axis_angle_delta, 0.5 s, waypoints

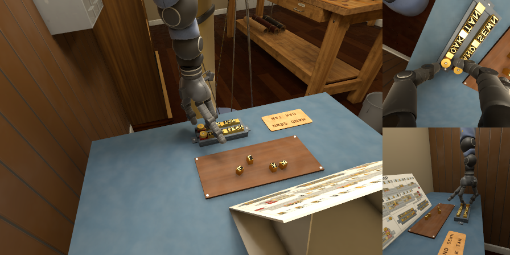R 133 -703 64, 4 -2 -100, 89 -46 5, 78, tips 0 -26 177, 15 25 178, -15 125 156. Base. Camera 353 -1179 528, -34 65 -68, 92 38 -10

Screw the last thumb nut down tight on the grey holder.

position: 0.2 -0.1 3.9; rotation: 0.04 0.02 1.00 1.0; gripper: 7.9; thumb: 0.0 0.0 0.0; index: 0.0 0.0 0.0; middle: 0.0 0.1 -0.1
base: 0.0 0.0 0.0
